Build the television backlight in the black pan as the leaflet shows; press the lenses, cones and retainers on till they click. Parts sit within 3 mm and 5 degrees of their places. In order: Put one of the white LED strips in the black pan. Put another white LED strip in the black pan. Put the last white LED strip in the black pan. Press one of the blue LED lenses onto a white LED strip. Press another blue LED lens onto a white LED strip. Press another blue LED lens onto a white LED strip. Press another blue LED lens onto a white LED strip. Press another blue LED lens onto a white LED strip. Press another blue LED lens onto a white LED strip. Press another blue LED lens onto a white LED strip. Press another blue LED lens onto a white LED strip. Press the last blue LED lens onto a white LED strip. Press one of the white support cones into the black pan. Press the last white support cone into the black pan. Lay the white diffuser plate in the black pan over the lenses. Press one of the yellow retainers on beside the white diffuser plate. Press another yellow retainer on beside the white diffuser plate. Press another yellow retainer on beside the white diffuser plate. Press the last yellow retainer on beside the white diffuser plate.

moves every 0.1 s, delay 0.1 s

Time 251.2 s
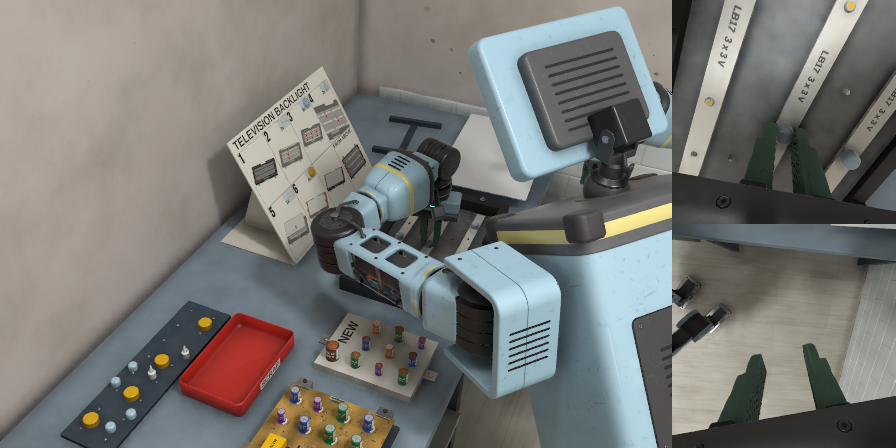C536 R638725590499600500513500599036e709699584 L556753577500600501403500526015e504706519

L500507500
L500502500e500496501
L500498500
hold
L500498500
hold
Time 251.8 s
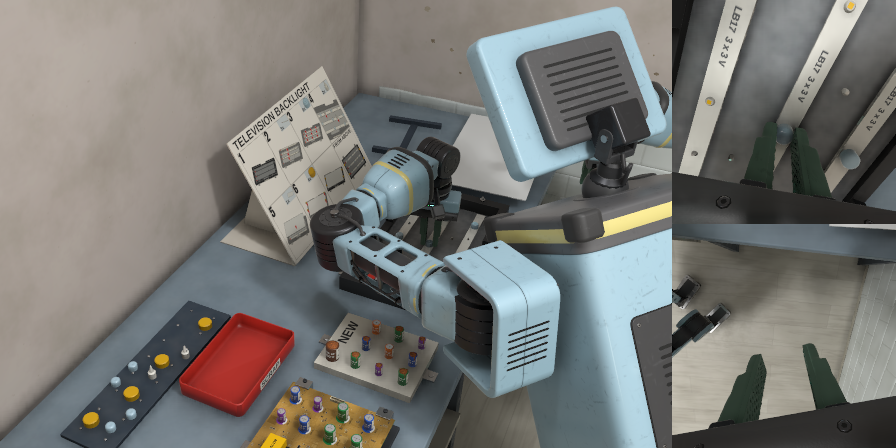C536 R638725590499600500513500599036e709699584 L556753577500600500403500526015e504705519

L500499500
hold
hold
L500501500
L500502500
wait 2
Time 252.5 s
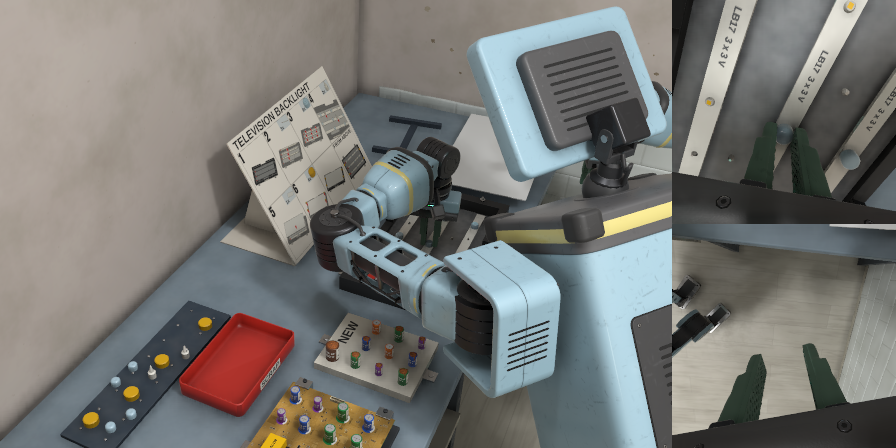C536 R638725590499600500513500599036e709699584 L556753577500600501403500526015e504705519

hold
L500500500500500500511
hold
hold
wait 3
L500494500
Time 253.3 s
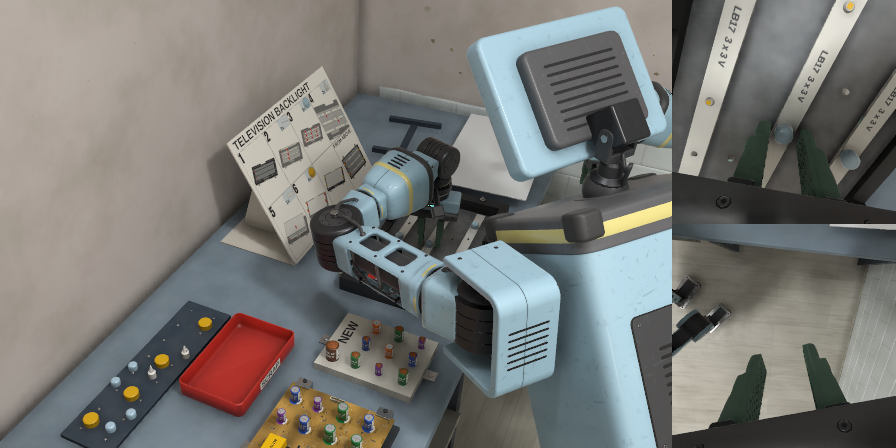C536 R638725590499600500513500599036e709699584 L556753577500600501403500526026e504705519

L500482500
L492473495
L478471486
L465477478
L457489473
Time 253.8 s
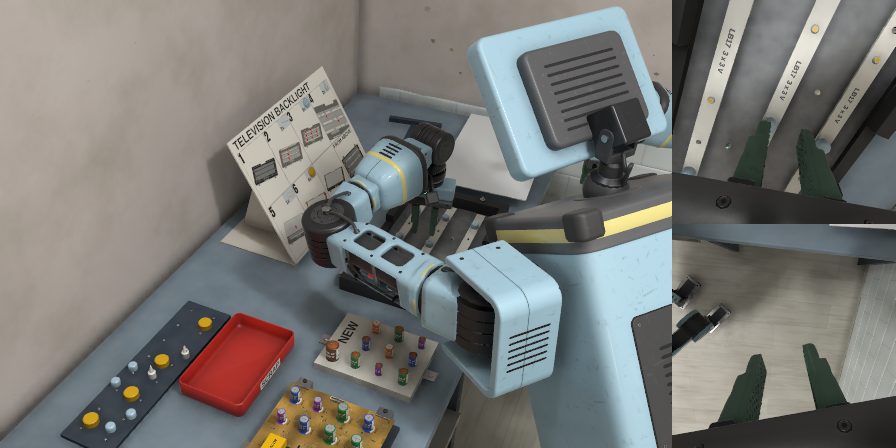C536 R638725590499600500513500599036e709699584 L550742573500600501403500526026e501701516

L453498471e467498459
L452501471
L452500470
L453500470
L453500470
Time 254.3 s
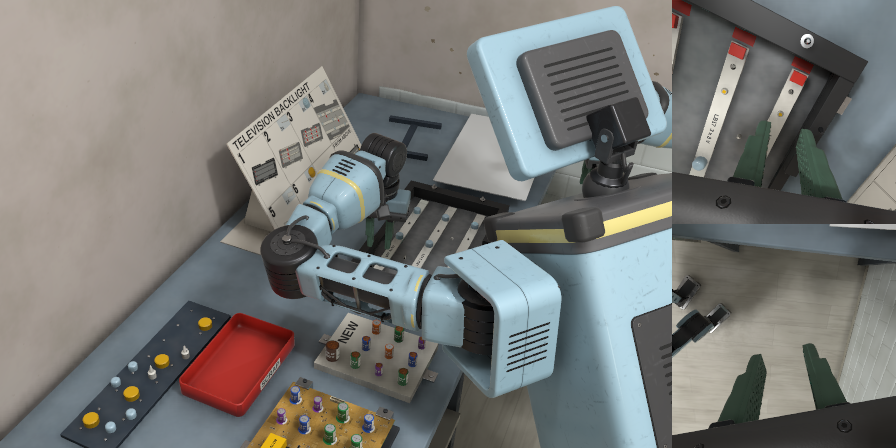C536 R638725590499600500513500599036e709699584 L524740558500600501403500526026e484700495

L453500471
L452500470e487494457
L452500470e489493455
L452500471
L453500471
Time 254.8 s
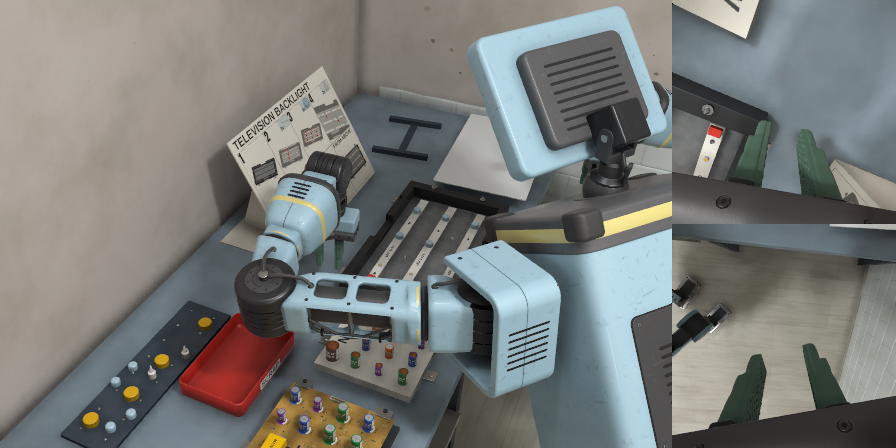C536 R638725590499600500513500599036e709699584 L498740542500600501403500526026e476698470

L453500471
L452500470
L452500470
L452500470
L453499471
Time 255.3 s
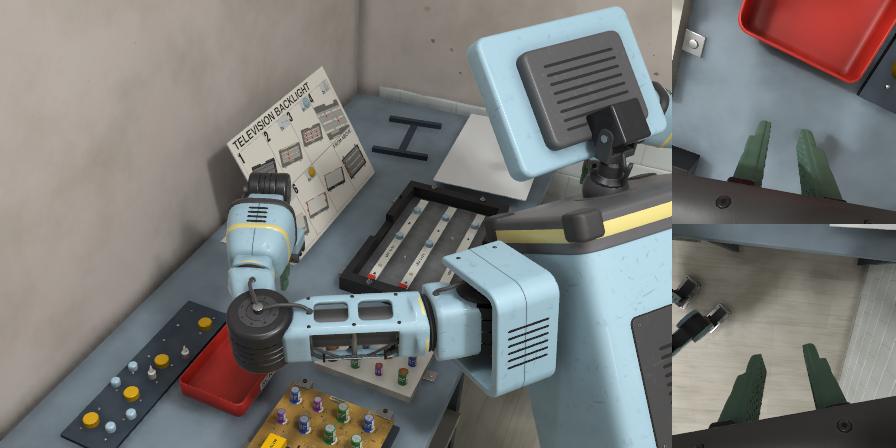C536 R638725590499600500513500599036e709699584 L472740526501600500403501526026e475696450

L452500470
L453500470
L453500470500500501500
L453500470
L453500470
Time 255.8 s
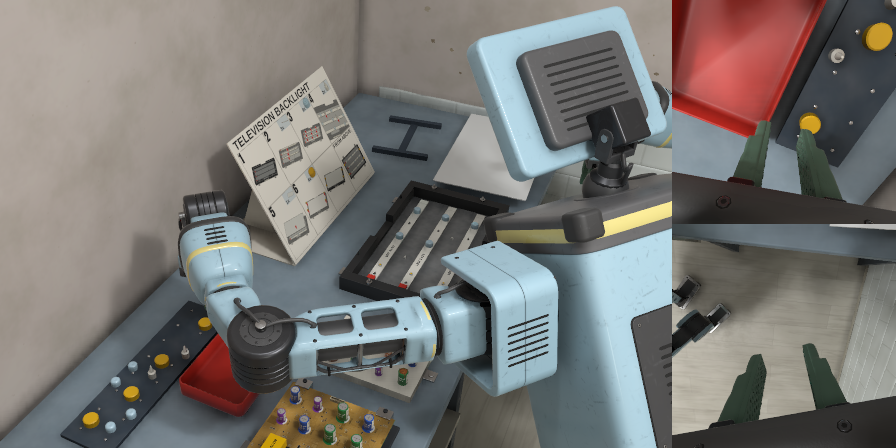C536 R638725590499600500513500599036e709699584 L447740510501600500403501526026e477695439

L452500471
L453500471
L454502471e498497507
L455504471
L463509477
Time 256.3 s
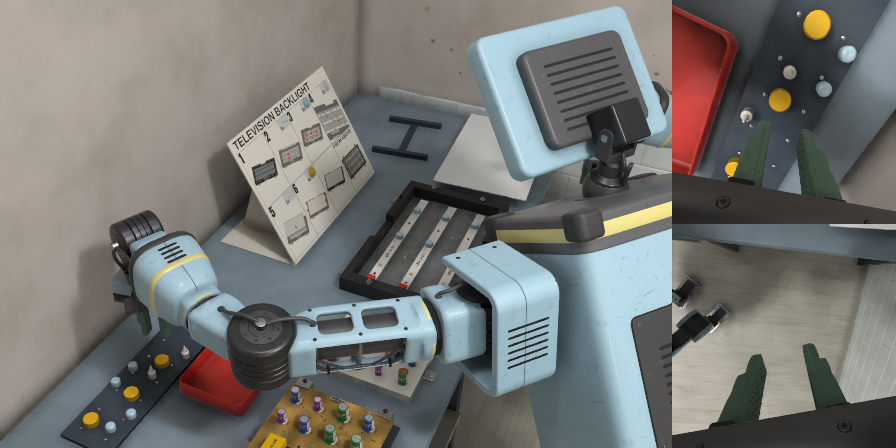C536 R638725590499600500513500599036e709699584 L421741494501600500403501526026e476694440

L477517486
L489516494
L497509499
L499502501500500501500
hold
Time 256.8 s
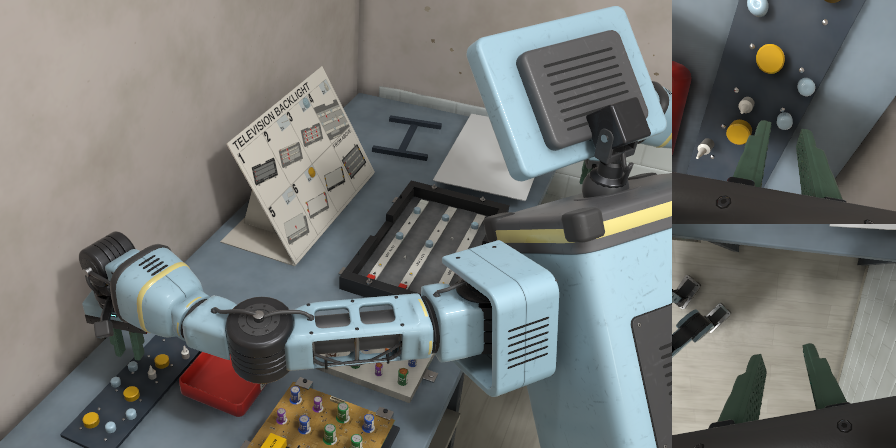C536 R638725590499600500513500599036e709699584 L412747489501600500403501526026e476695444

hold
L500508500
L500517500
L500519500
L500516500500500501500
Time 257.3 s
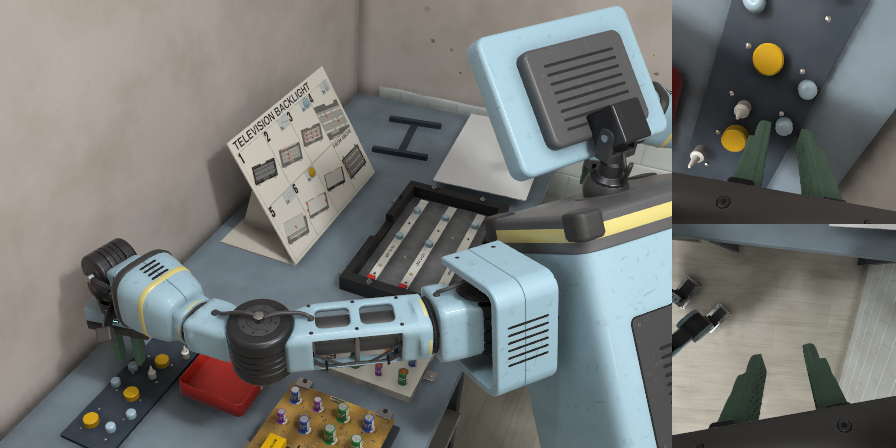C536 R638725590499600500513500599036e709699584 L412752489500600500403500526026e476696444

L500509500
hold
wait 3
L500500500500500500474
hold
hold
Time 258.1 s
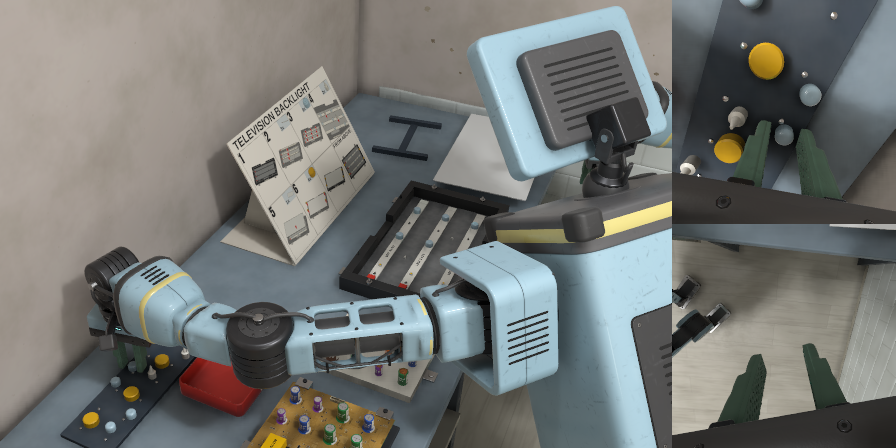C536 R638725590499600500513500599036e709699584 L412755489499600500403499526020e476697444

hold
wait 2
L500494501
L500482501
L507472504
L519467509
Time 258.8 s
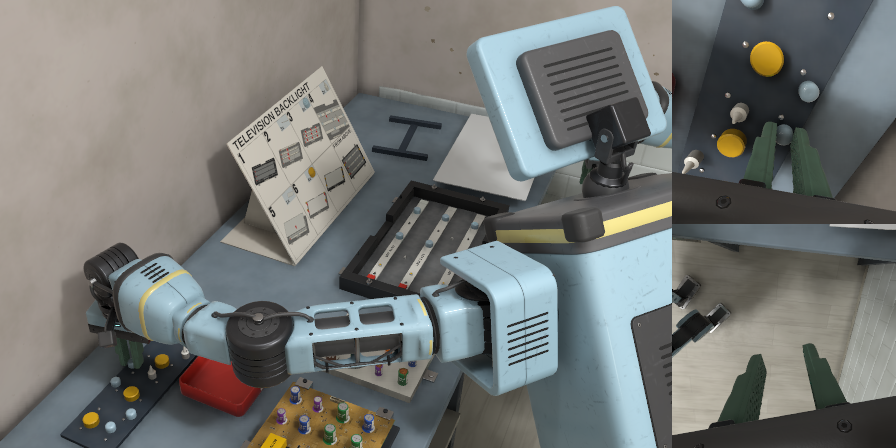C536 R638725590499600500513500599036e709699584 L412751489499600500403499526016e476697444

L532472516500500499500
L542485522
L548496525
L550501526
L550501526
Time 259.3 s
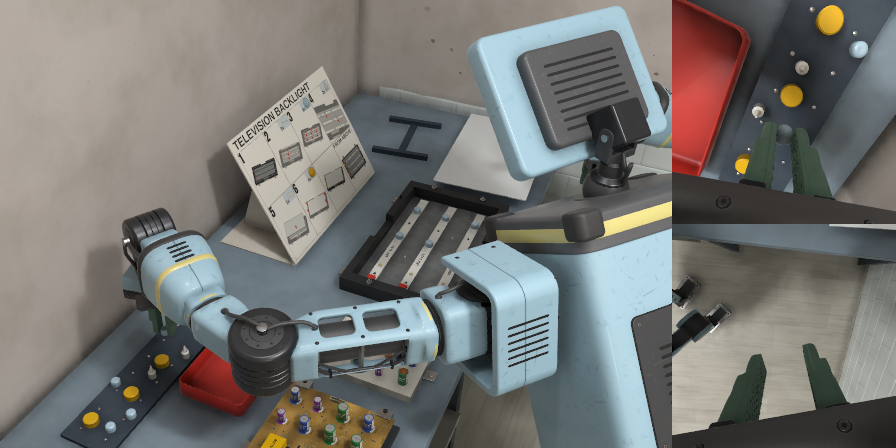C536 R638725590499600500513500599036e709699584 L430740498499600500403499526016e477694436

L550501526
L550501526
L550501526
Re501500500 L550501527e497500513
L550501526
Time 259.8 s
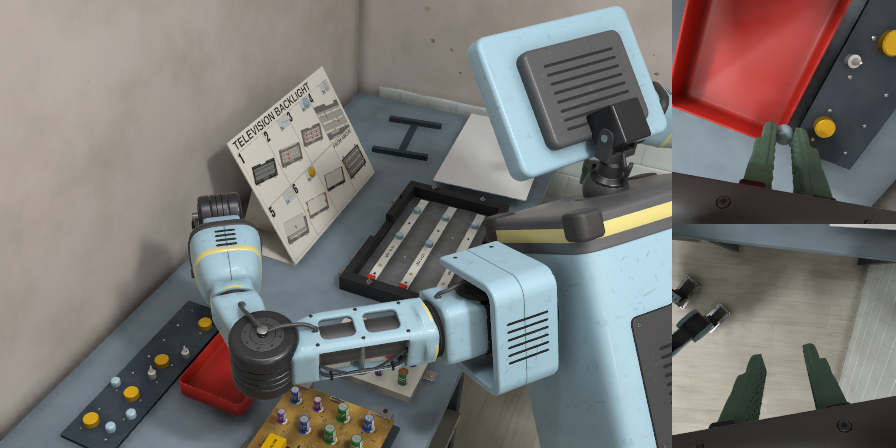C536 R638725590499600500513500599036e709699584 L457740511499600500403499526016e477694436

L550500526500500499500
L550501525
L550500526
L550500526e497503531
L549500526
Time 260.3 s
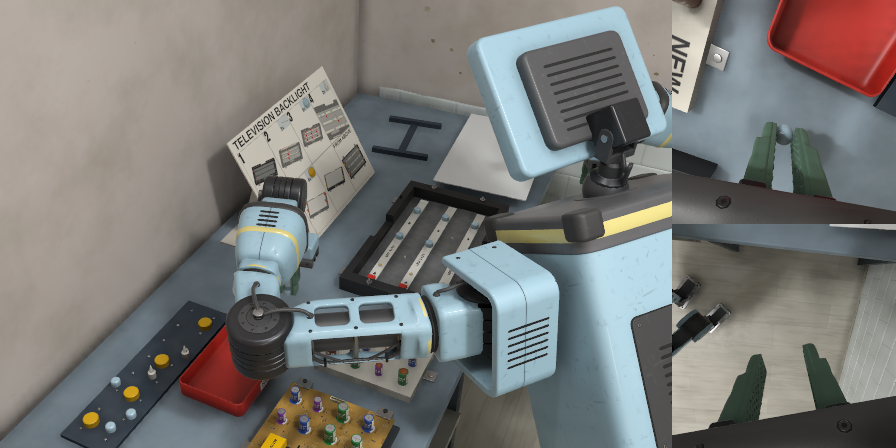C536 R638725590499600500513500599036e709699584 L484740525499600500403499526016e475696448

L549499526
L550500525500500499500
L550501525
L550501525
L550500525e513502548
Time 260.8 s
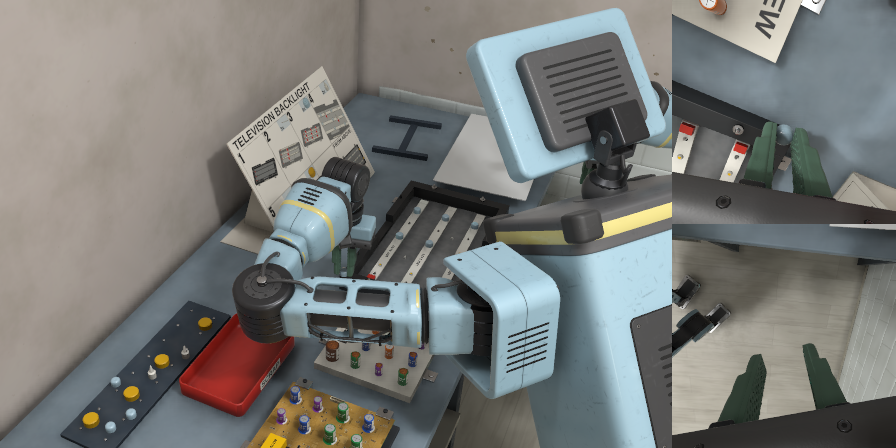C536 R638725590499600500513500599036e709700584 L511740539500600500403500526016e476699470

L549500525e515500546
L549500526e518500546
L549501526
L549500525
L549500525
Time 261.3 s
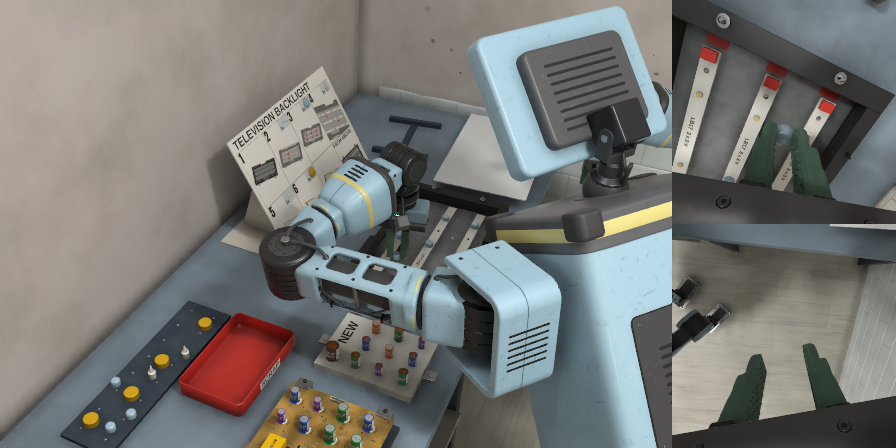C536 R638725590499600500513500599036e709699584 L538740552500600500403500526016e485699496

L549500525
L549501525e534498539
L548503524e536497536
L539507520
L526514513
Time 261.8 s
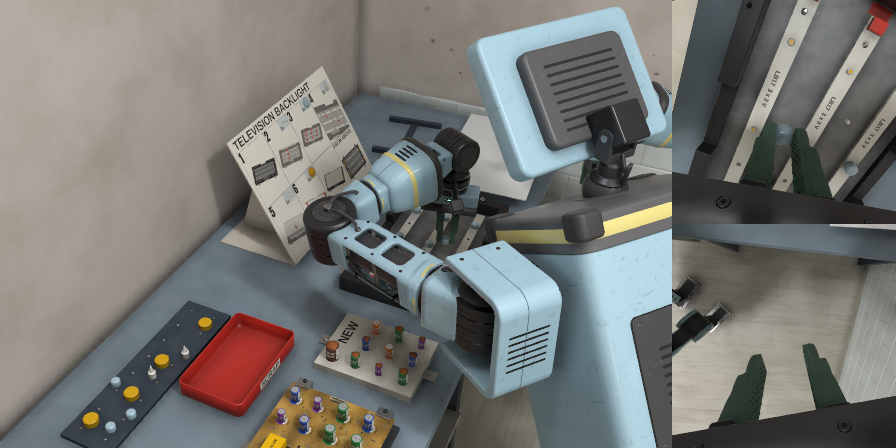C536 R638725590499600500512500599036e709699584 L564741565500600500403500526016e503699519

L513515506
hold
hold
L500500500
hold
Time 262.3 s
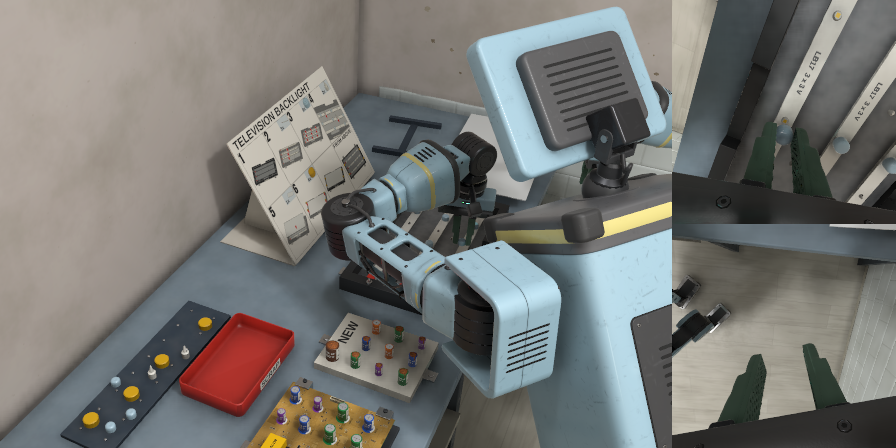C536 R638725590499600500513500599036e709699584 L572746569500600501403500526016e509702523

L499505500
L499513500
L499516501
L499515501
L499512500
